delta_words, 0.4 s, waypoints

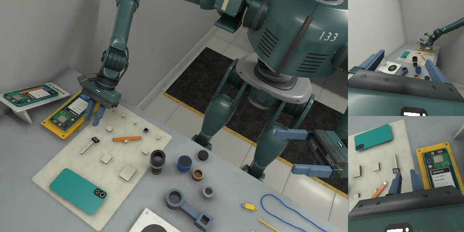R -189 718 483, -34 79 -52, -84 0 54, 24. L 313 496 283, -100 7 5, 7 36 93, 110. Base. Camera 773, 9 81 58, 99 -11 0

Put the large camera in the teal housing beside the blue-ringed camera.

R right 166 down 11 cw 1 L right 0 B500500500
